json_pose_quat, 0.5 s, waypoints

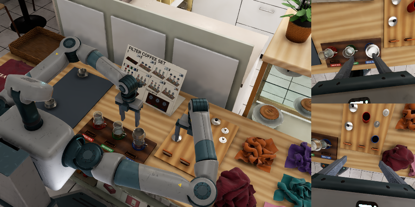R 428 -522 236, 0 0 -100, 0 -100 0, 128. L 442 -187 194, 1 -1 -100, 0 -100 1, 72. Base. Camera -382 -718 1381, 61 29 -73, 46 -89 3
{"right": {"position": [0.428, -0.522, 0.236], "rotation": [0.002, -1.000, 0.000, 0.002], "gripper": 0.128}, "left": {"position": [0.442, -0.187, 0.194], "rotation": [0.004, 1.000, 0.002, 0.004], "gripper": 0.072}, "base": [0.000, 0.000, 0.000]}

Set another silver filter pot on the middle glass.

{"right": {"rotation": [0.000, -1.000, 0.000, 0.001]}, "left": {"position": [0.441, 0.018, 0.179], "rotation": [0.000, 1.000, 0.002, 0.001], "gripper": 0.080}}
